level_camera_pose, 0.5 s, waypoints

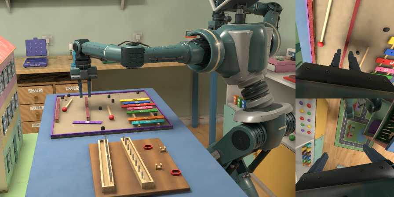R 373 277 2125, 0 100 0, -75 0 -66, 110. L -278 428 1648, 0 100 0, 98 0 18, 24. Base. Camera 505, 0 26 96, 100 2 0
R593569781500600500425500434110 L431607662500600500598500518024 B500500500

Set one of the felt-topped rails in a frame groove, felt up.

L431619663500600500598500518024
